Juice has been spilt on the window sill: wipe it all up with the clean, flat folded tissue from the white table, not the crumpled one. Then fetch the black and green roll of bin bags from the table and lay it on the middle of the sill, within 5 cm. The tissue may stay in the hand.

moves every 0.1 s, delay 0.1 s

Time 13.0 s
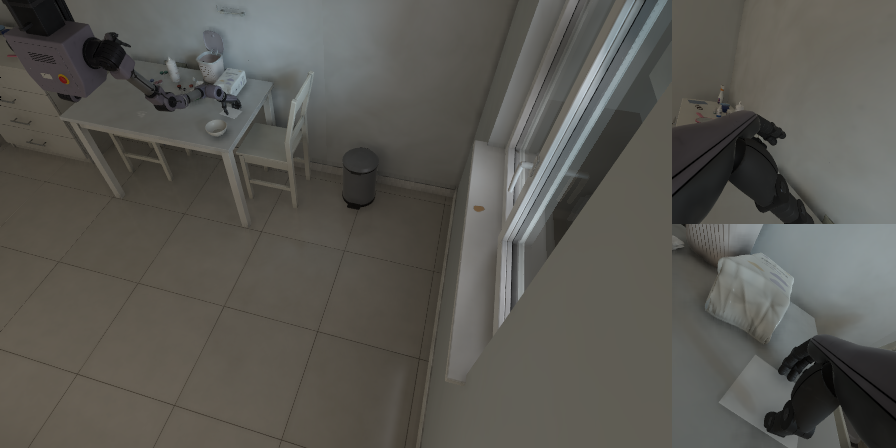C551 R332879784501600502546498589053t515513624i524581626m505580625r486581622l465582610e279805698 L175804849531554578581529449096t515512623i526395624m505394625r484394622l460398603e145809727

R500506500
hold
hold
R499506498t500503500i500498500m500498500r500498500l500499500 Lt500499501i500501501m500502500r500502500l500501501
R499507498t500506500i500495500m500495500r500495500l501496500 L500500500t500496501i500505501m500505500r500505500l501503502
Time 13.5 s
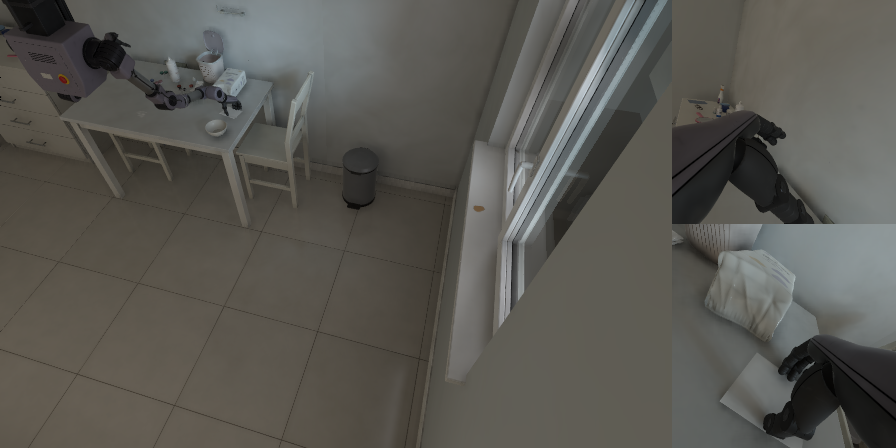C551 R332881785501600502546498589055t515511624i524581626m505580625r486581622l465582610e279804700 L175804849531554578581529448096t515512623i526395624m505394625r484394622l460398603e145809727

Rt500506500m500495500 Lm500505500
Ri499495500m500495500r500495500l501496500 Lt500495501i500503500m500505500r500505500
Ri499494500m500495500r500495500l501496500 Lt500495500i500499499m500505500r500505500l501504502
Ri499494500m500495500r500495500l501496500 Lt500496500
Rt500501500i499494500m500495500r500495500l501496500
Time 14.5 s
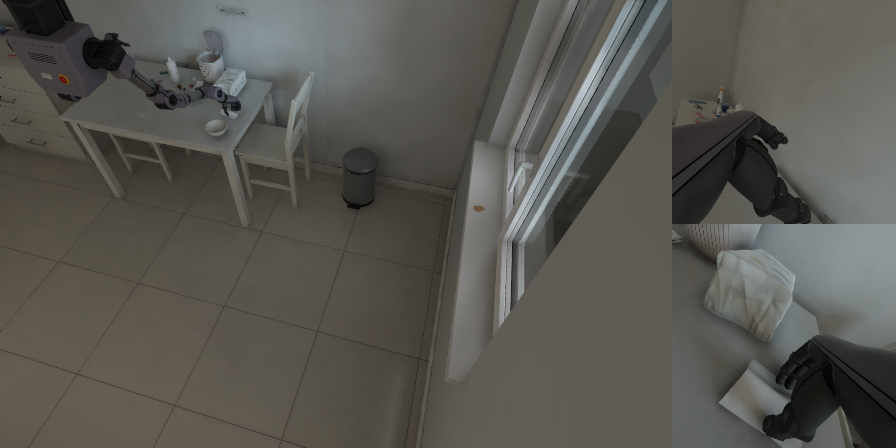C551 R333881785501600502546498589040t515510624i522563625m505565625r488566622l467569610e279804700 L175804849531554578581529449083t515502625i525404627m505403625r485403622l462405607e145809727

Ri500495500m500495500r500495500l501495500 Lm500499500
Ri499494500m500495500r500495500l501494500 Lt500501500i500502499
Ri499494500m500495500r500494500l501494500 Lt500496501i500499500m500501500
Ri499494500m500495500r500494500l501494500 Lt499500500i500502500
Ri499493499m500495500r501494500l501494500 Lt500501500i500502500
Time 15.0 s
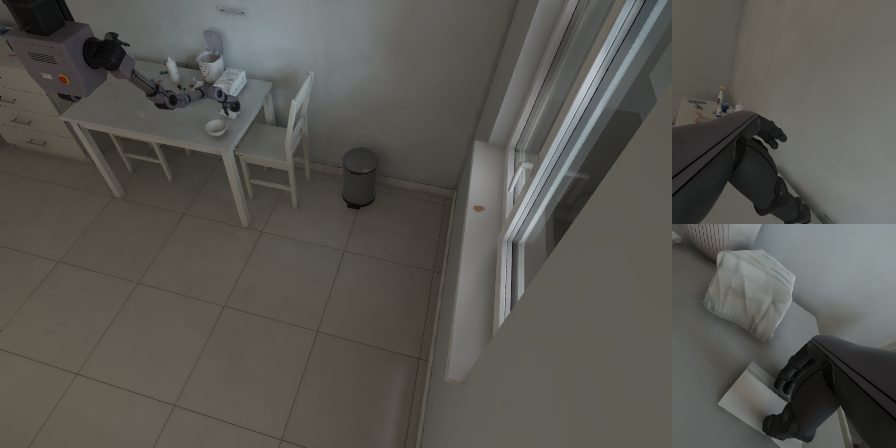C551 R333881785501600502546497589033t515509624i521557626m505558625r488559622l469561610e279804700 L175804849531554578581529449086t515503625i525401625m505402625r485403622l462405607e145809727

R498505496i499493499m500495500r501494500l501494500
R498496496i499494499m500495500r501494500l501494500 L500500495
R500484496m500495500r501494500l501494500 L501500492
R509469494t500507500i500499500l501494499 L502501491
R518459491t501522498i499493497m500496498 L503500492
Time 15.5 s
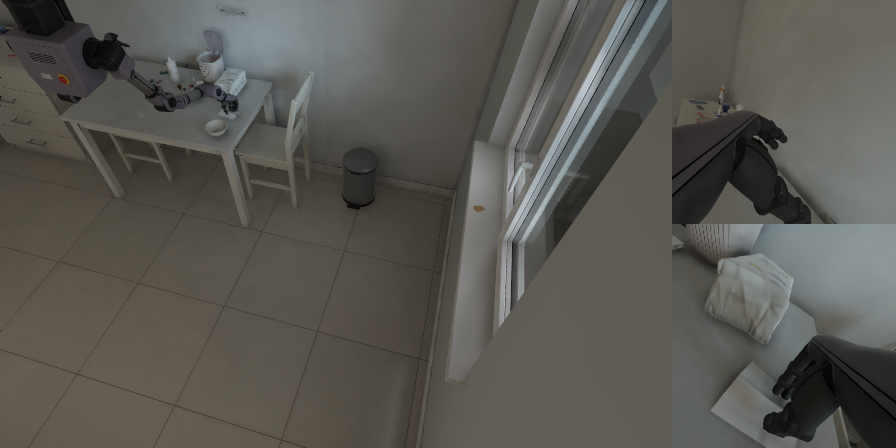C551 R333877784501600502546498589022t515511624i520548625m505549626r489548622l471551610e279805697 L175804847531554578581529448086t515504625i525403625m505403626r485403622l462405607e145810726

R519455489503501501500t502537492i499484493m500493496 L503500492499499500500
R514459489506503503500t500505500i500501500m500498500 L502500492
R509461490509506505500t499497502i501511504m500505502r500504500l499504500 L501500491
R504464491512508506500t500500502 L502501491
R502465491513508506500t500506501m500504501 L502501492
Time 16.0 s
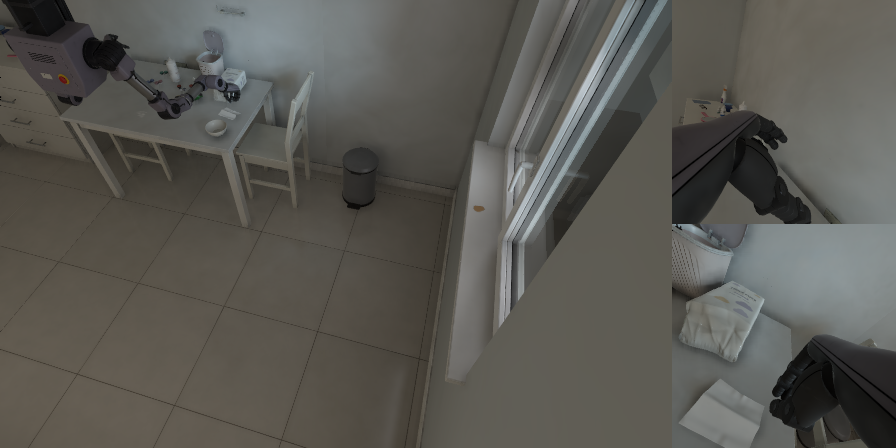C551 R340854779497599513552491585006t515527624i520547624m505548625r489549622l471550609e287805683 L176804843530555578581528449086t515504625i525403625m505403626r485403622l462405607e147811722

R501465491514508506500t500509500 L502500492499500500500
R501466492514508507500t500508500 L502500492
R500466492514508507500t500507500 L502500491
R500466492513508506500t500506500 L503501491
R500467492513509506500t500506500 L502500492
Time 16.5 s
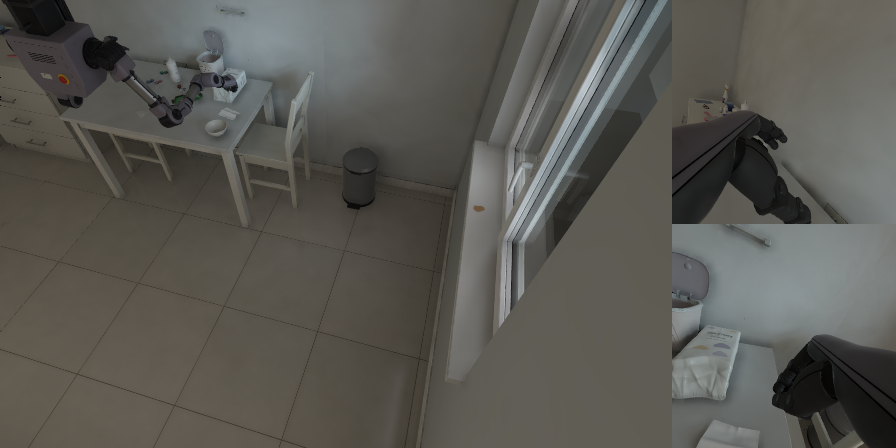C551 R340835775490592538566477571000t515538625i521551626m505550626r489551622l471552609e294803666 L177804838530555578581528449086t515504625i525403625m505403626r485403622l462405607e148812717

R501467492514509506500t502515494i499492497m500496498 L502500492
R500466492514508506500t503524489i499486494m500494496 L502501492499500500500
R500466492514508506500t502516493i499490496m500496497 L502500491
R500466493514509507500t502511496i499492497m500497499 L502500492
R500466492514509507500t501501499i500497499m500499500 L502501492
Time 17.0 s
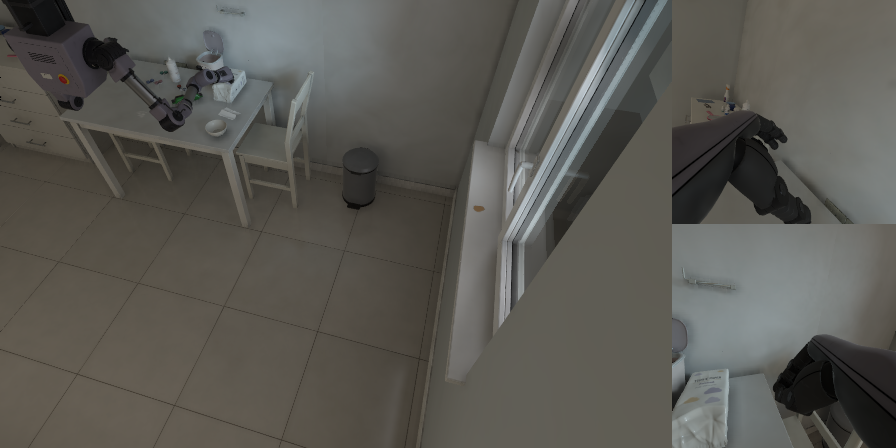C551 R340818772489580560578470555000t514544623i521551626m505550625r489551622l471552609e301797652 L178804834530556577581527448086t515504625i525403625m505403626r485403622l462405607e150813713

R500467492514508506500t501500499i500498499m500499500 L502500492499500500500
R500466492514508506500 L502499492
R500470494513508506500 L502500492
R500482497508505504500
R500494499
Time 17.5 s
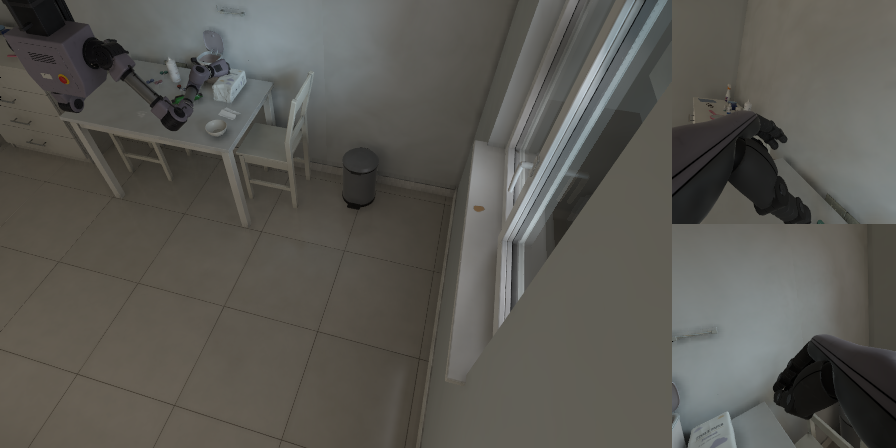C551 R340798768493560580589468532000t515541623i521551625m505550625r489551622l471552609e309788642 L180804829531557577581527448086t515504625i525403625m505403626r485403622l462405607e152813708

R499499500501500500500 L500500501
hold
R501501500
R501503501499499499500
R500515503494496497500t500495501i501506501m500507501r499507501l499507502 L500500500
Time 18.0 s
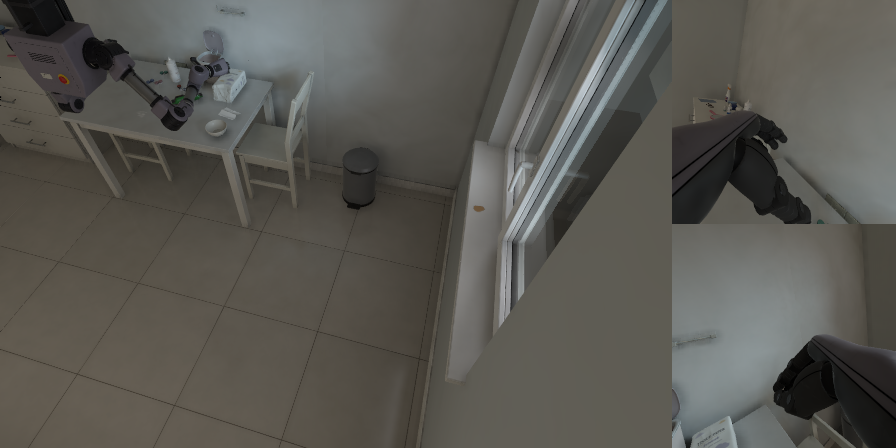C551 R340797768493559581590468531000t515541623i521551625m505550625r489551622l471552609e310787642 L180804829530557577581527448086t515504625i525403625m505403626r485403622l462405607e153813708

R500529505489493495500t500481502i502519502m500518502r498518501l496519502
R499535506486492494500t500473501i502525501m500528501r497528500l495522501
R499536506485491494500t500477500i502524500m500520500r498520499l496521499
R499536506485491494500i501514498m500514498r499510499
R499536506485491493500i501506499r500505499l499507499
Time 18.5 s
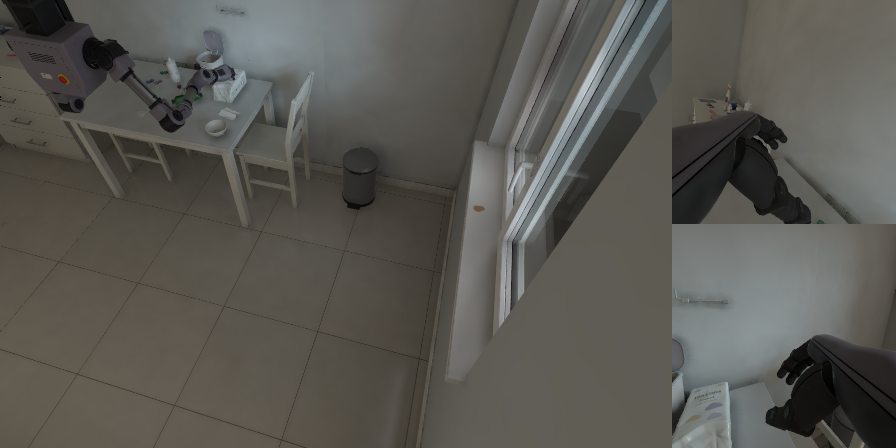C551 R340814771489576565581469550047t515515625i523578627m505576626r487577622l466577610e303794648 L180804829530556577581527448086t515504625i525403625m505403626r485403622l462405607e153813708

R499535506485491493500t500499500i500501499
R499536506485491493500m500502500
R499535506486491493500
R499536507485491493500
R499536507485491493500
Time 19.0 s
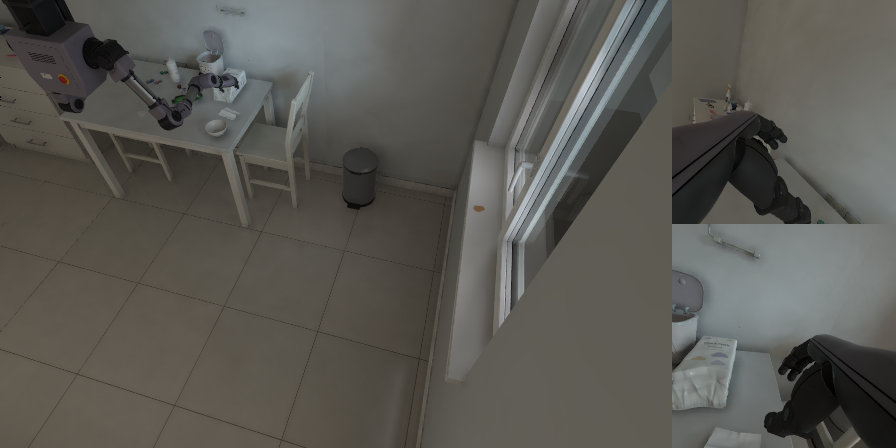C551 R339833773490590543569475568053t515513624i524580625m505581625r486581622l465581610e296802659 L180804829530556577581527448086t515504625i525403625m505403626r485403622l462405607e153813708

R498535507486491494500
R498537506485491494500
R499537507485491493500
R499537507485491493500
R498534506487492493500
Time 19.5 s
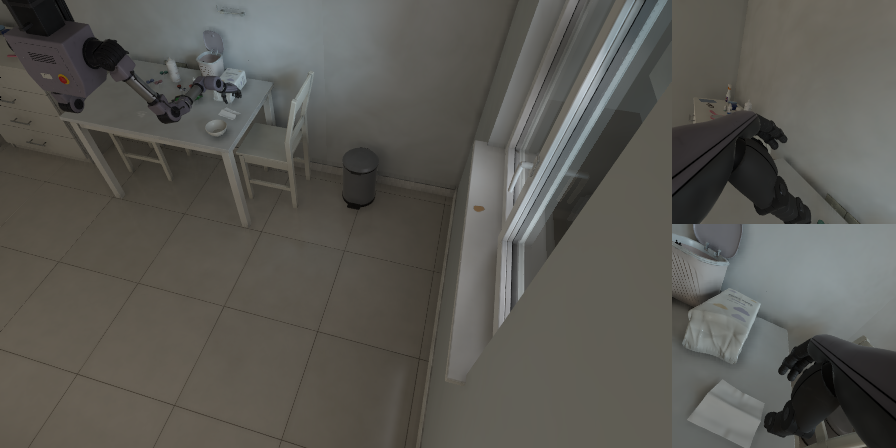C551 R339855776497599512552491585053t515513624i524581625m505581625r486581622l465581610e289806676 L180804829530556577581527448086t515504625i525403625m505403626r485403622l462405607e153813708

R498521503492495496500
R499507501
hold
hold
R491512506500501500500
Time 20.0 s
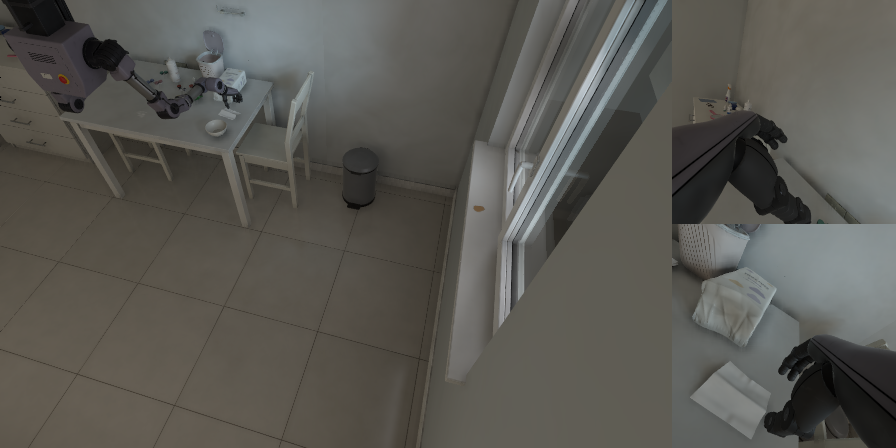C551 R338862777501600502546497589053t515513624i524581625m505581625r486581622l465581610e286806685 L180804829530557577581527448086t515504625i525403625m505403626r485403622l462405607e153813708

R483525511500503500500
R481531511500503500500
R486532508
R493528504500501499500
R498522501
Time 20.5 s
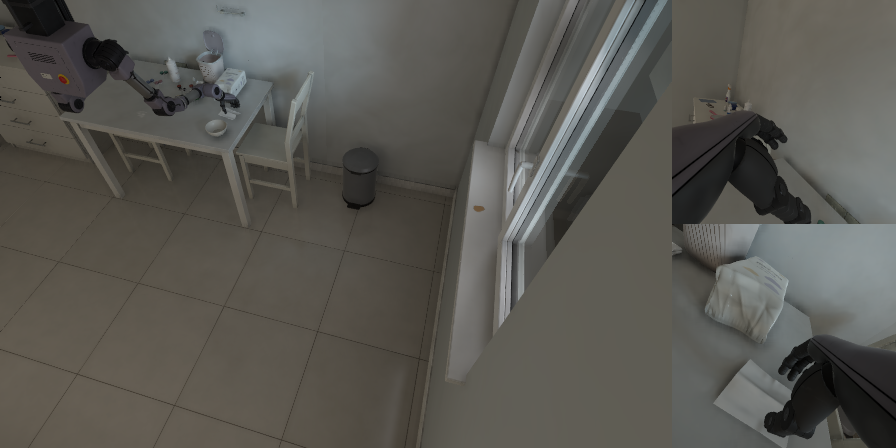C551 R331876781501600502549498587053t515513624i524581625m505581625r486581622l465581610e279807692 L180804829530557577581527448086t515504625i525403625m505403626r485403622l462405607e153813708

R500516500
R500511500
R500506500
hold
R498506497t501504500
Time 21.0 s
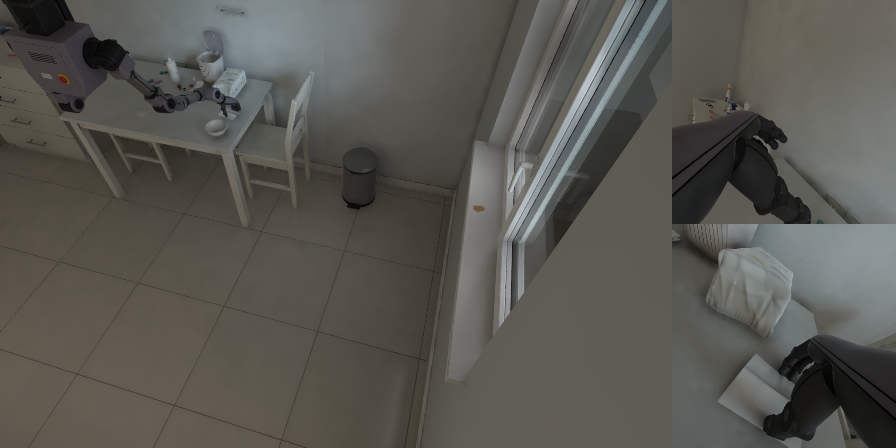C551 R331881782501600502549498587056t514510624i524581625m505581625r486581622l465581610e278806696 L180804829530556577581527448086t515504625i525403625m505403626r485403622l462405607e153813708

hold
Ri500498500m500499500r500498500l500499500
Rt500506500i500495500m500495500r500495500l501496500
hold
Ri500495500m500495500r500495500l501496500
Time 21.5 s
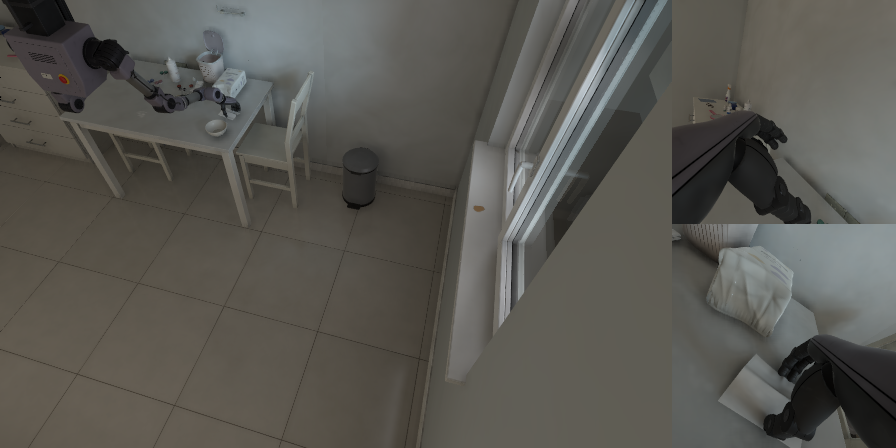C551 R331881782501600501549498587052t514511624i523577625m505578625r486578622l465579610e278806696 L180804829530556577581527448086t515504625i525403625m505403626r485403622l462405607e153813708

Ri500495500m500495500r500495500l501496500
Ri500495500r500495500l501496500
Rt501501500i500495500m500495500r500495500l501496500
Ri500495500m500496500r500495500l501496500
Ri500495500m500496500r500495500l501496500
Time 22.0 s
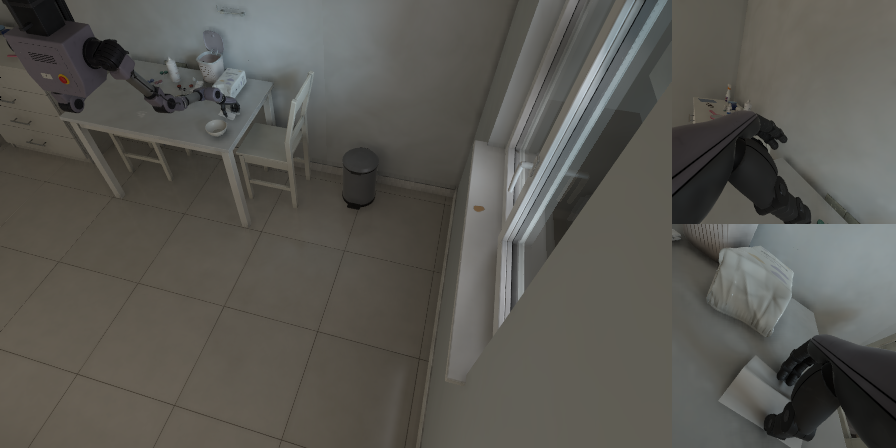C551 R331881782501600501549498587045t514511624i523570625m505571625r487570622l467573610e278806696 L180804829530556577581527448086t515504625i525403625m505403626r485403622l462405607e153813708

Ri500495500m500496500r500495500l501495500
Ri500495500m500496500r500495500l501495500
Ri500495500m500496500r500495500l501495500
Ri500495500m500496500r500495500l501494500
Ri500495500m500496500r500495500l501494500
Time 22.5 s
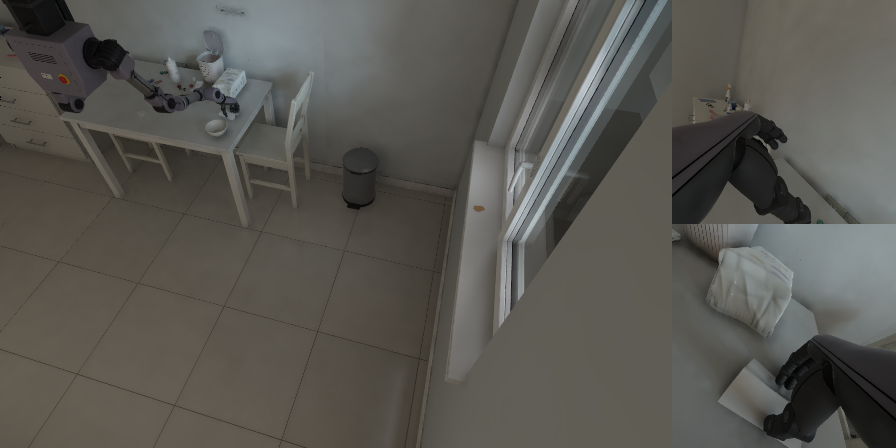C551 R331882782501600502549498587039t514510624i522562625m505565625r488563622l468566610e278806696 L180804829530556577581527448086t515504625i525403625m505403626r485403622l462405607e153813708

Ri500495500m500495500r500495500l501494500
Ri499495500m500495500r500495500l501494500
Ri499494500m500495500r500495500l501494500
Ri499494499m500495500r500495500l501494500
Ri499493499m500495500r500495500l501494500
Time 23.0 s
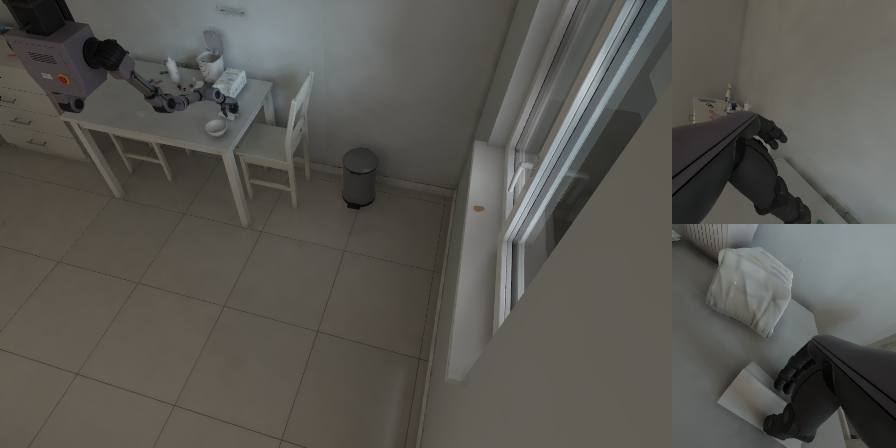C551 R331881782501600502549497587032t514509624i521556626m505558625r489555622l470556610e278806696 L180804829531556577581527448086t515504625i525403625m505403626r485403622l462405607e153813708

Ri499494499m500495500r500495500l501494500
Ri500496500m500495500r500495500l501495499
Ri500496499m500495500r500496500
Rm500495500
Rt501515499i500497499m500499499
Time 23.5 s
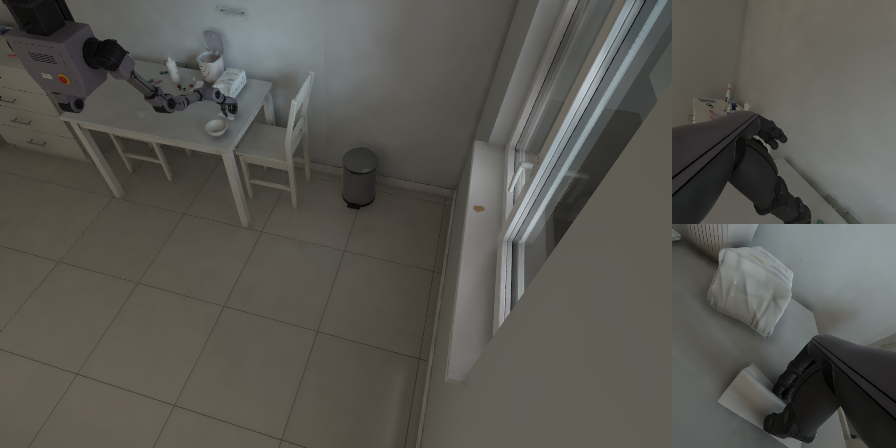C551 R331882782501600502549498587023t515510624i520547625m505549625r489548622l472548609e278806696 L180804829530556577581527448086t515504625i525403625m505403626r485403622l462405607e153813708

Rt502531495i499491496m500496497
Rt504545488i499483491m500493495
Rt505543485i499482490m500491495
Rt504532487i499485491m500492497
Rt505531487i499483491
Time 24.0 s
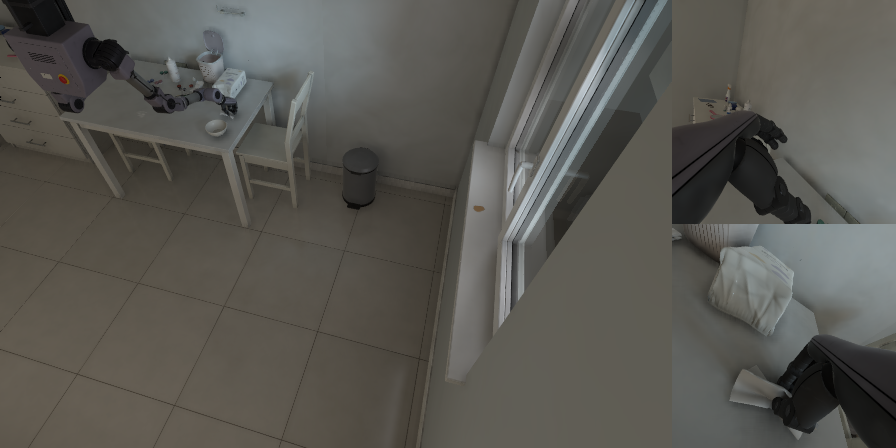C551 R331882781501600502549498587000t514532622i520544623m505543621r489547622l472548609e278806696 L180804829530556577581527448086t515504625i525403625m505403626r485403622l462405607e153813708

Rt505532487
Rt505533486
hold
Rt505533485
Rm500493496
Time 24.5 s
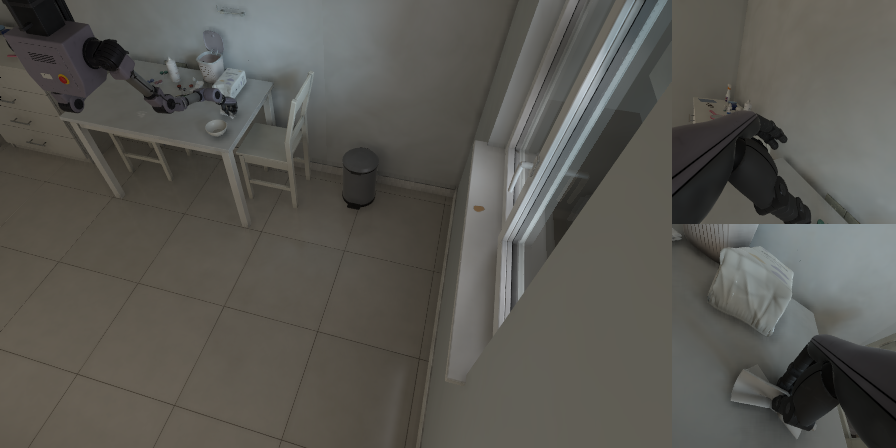C551 R331882781501600502549498587000t514532623i520544623m505543623r489547622l472548609e278806696 L180804829530556577581527448086t515504625i525403625m505403626r485403622l462405607e153813708

hold
hold
R499500499
R499494499
R500486499
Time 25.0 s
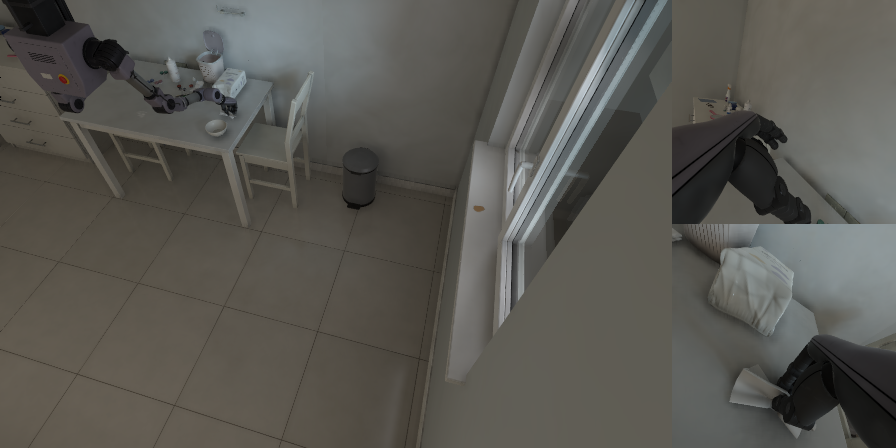C551 R331882781501600502549498587000t514533623i520544624m505543623r489547622l472548609e278806695 L180804829530557577581527448086t515504625i525403625m505403626r485403622l462405607e153813708

R501478499
R509469495t505533485
R520460489
R522456486503502502500
R515459488508505504500
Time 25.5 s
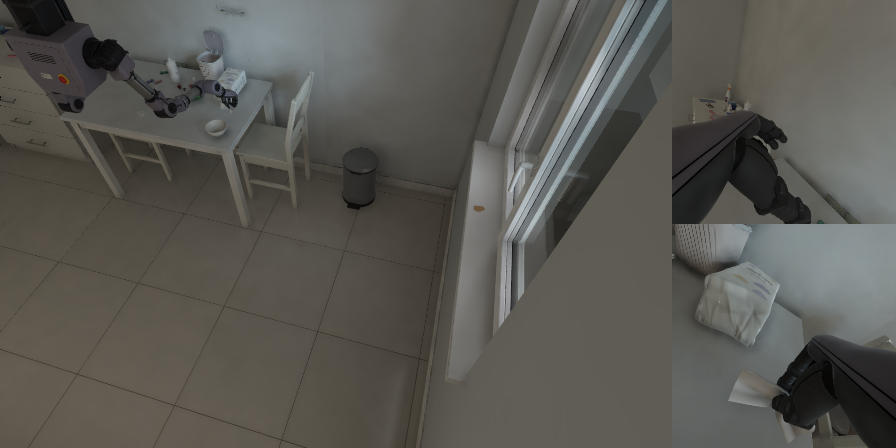C551 R336865778502600503550497587000t514533623i520545624m505544623r489547622l472548609e281807688 L180804829531556577581527448086t515504625i525403625m505403626r485403622l462405607e153813708

R508460491512507505500
R503463492514508506500
R502463493515508507500t505533484
R502463493515508507500
R502462493515508507500
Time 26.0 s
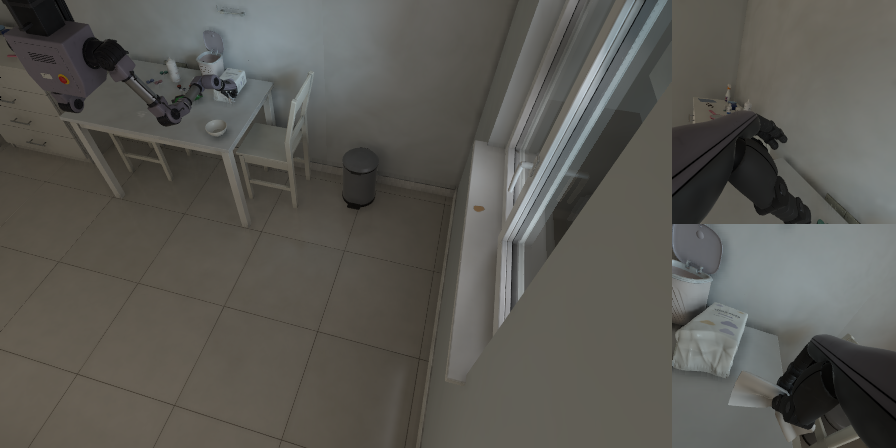C551 R339846774494597524561484578000t514533623i520545624m505544623r489547622l472548609e290805671 L180804829531557577581527448086t515504625i525403625m505403626r485403622l462405607e153813708

R501463493515509507500
R501463493515509506500
R501463493515509506500
R501463494515508507500
R501464494515508507500
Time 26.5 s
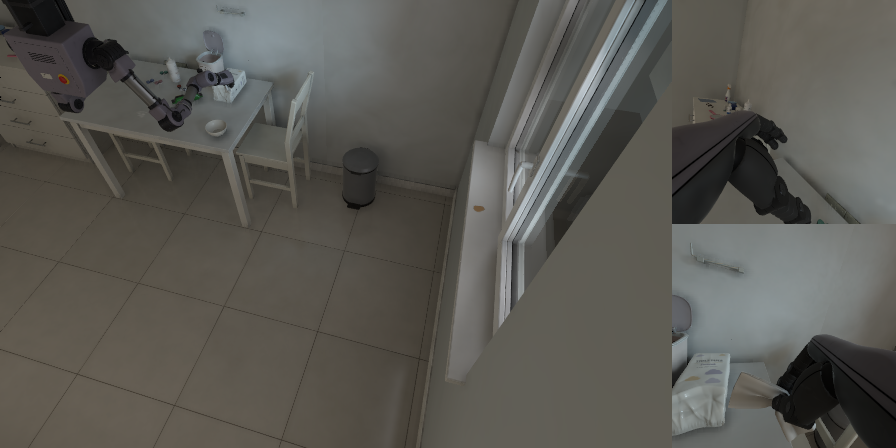C551 R339825772490585551575473560000t514533623i520545624m505544623r489547622l472548609e298800655 L180804829531557577581527448086t515504625i525403625m505403626r485403622l462405607e153813708

R501463493516509506500
R500463493516509506500
R500464494515509506500
R501464495515508506500
R500475496511506505500
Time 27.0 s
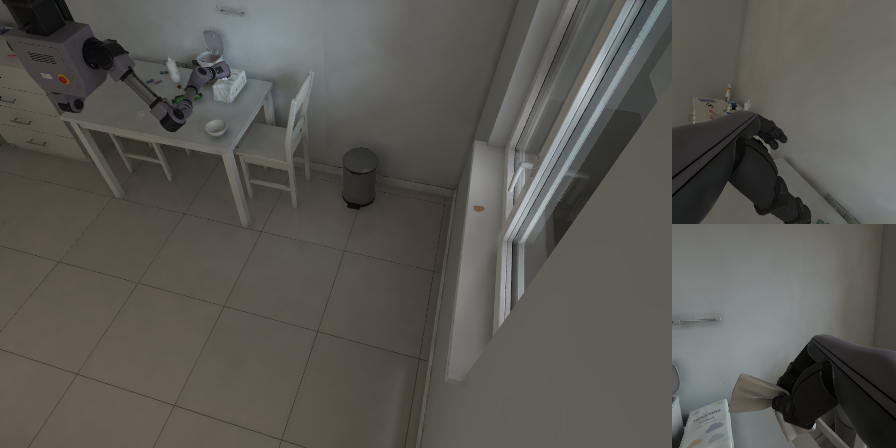C551 R340802769492565576587468537000t514533623i520545624m505544623r489547622l472548609e306791644 L180804829531557577581527448086t515504625i525403625m505403626r485403622l462405607e153813708

R500490498
R500499500
R500500501501500500500
hold
hold
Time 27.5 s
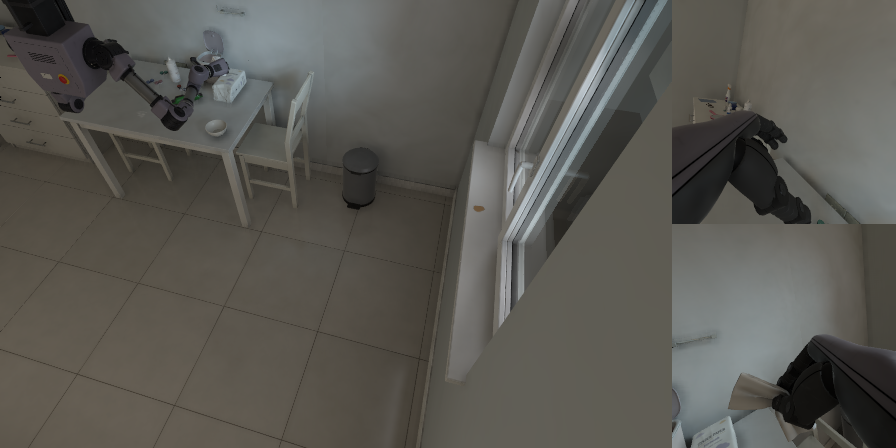C551 R340797768493558581590468531000t514533623i520545624m505544623r489547622l472548609e310787641 L180804829530556577581527448086t515504625i525403625m505403626r485403622l462405607e153813708

hold
hold
B501498499
B506491494
B513480486
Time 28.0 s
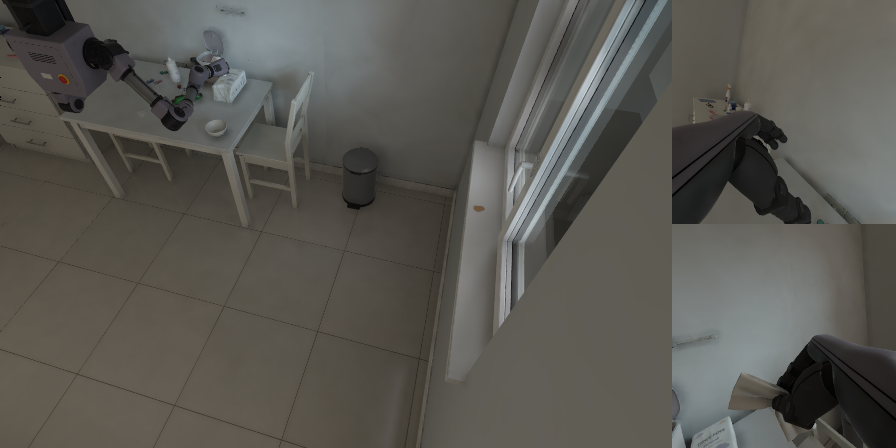C551 R340798768493558581590468531000t514533623i520545624m505544623r489547622l472548609e310787641 L180804829531557577581527448086t515504625i525403625m505403626r485403622l462405607e153813708

B521468478
B527458471
R504499500 B531451467
B532449466
B532448465
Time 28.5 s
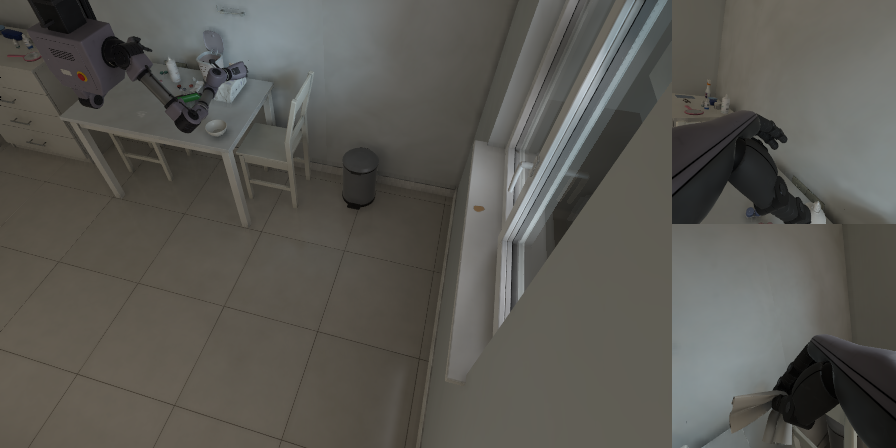C551 R371798760500558581592468522000t514533623i520544624m505543623r489547622l472548609e327787638 L218804836538557573575527440086t515504625i525403625m505403626r485403622l462405607e176813717

B529452468
B526458472
B521467477
B513480485
B506491494
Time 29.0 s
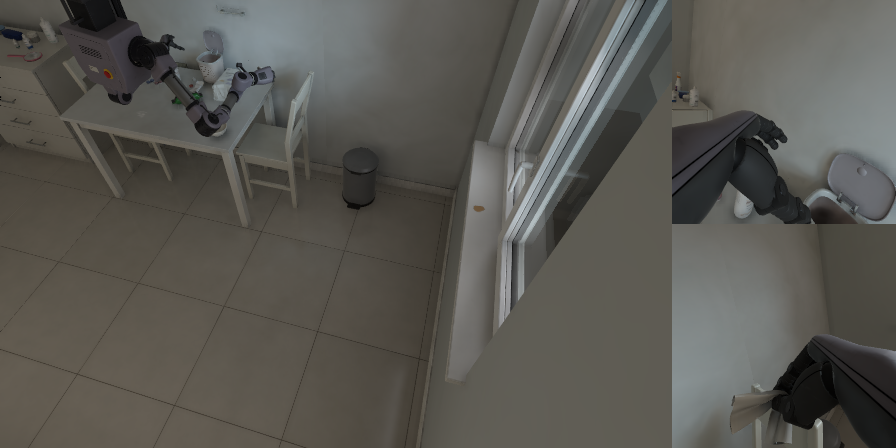C551 R407797748509558581594468512000t514533623i520544624m505543623r489547622l472548609e349787630 L262804840545556569569527433086t515504625i525403625m505403626r485403622l462405607e209813726

hold
hold
hold
hold
hold
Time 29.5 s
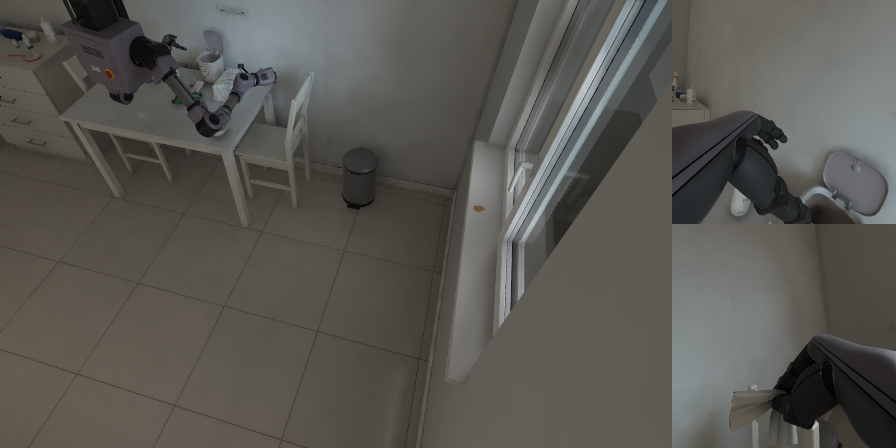C551 R407798747510558581594468512000t514533623i520544624m505543623r489547622l472548609e351787629 L263804840546557569569527432086t515504625i525403625m505403626r485403622l462405607e212813727

hold
hold
hold
L498513491495502504500
L496527483489504508500
